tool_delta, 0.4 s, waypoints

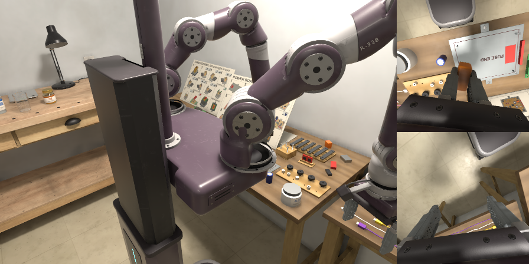R 377 522 440, -1 100 0, -32 0 95, 94. L 216 549 880, 0 100 1, -26 -1 97, 23. Base. Camera 678, -2 47 88, 100 5 0

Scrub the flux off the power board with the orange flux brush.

R498499498500500500500 L467402506501499518477 B500500500
